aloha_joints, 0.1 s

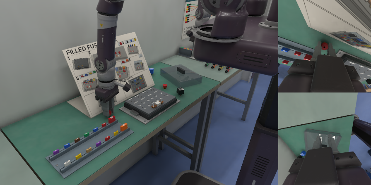R joints 37 39 39 104 -9 -2 71, 292 -361 131, 0 0 -100, -99 16 0, 26. L joints 7 73 19 80 -1 8 -1, 441 238 23, 1 0 -100, 8 -100 0, 23. Torso joints 881. Base. Camera -96 810 554, 48 -72 -49, -83 -56 1
[0.128, 1.270, 0.335, 1.396, -0.022, 0.133, -0.024, 0.25, 0.647, 0.678, 0.678, 1.821, -0.155, -0.038, 1.244, 0.27, 0.881, 0.000, 0.000, 0.000]

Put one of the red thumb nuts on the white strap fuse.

[0.129, 1.235, 0.340, 1.424, -0.023, 0.135, -0.024, 0.00, 0.647, 0.679, 0.678, 1.821, -0.156, -0.039, 1.244, 0.27, 0.881, 0.000, 0.000, 0.000]
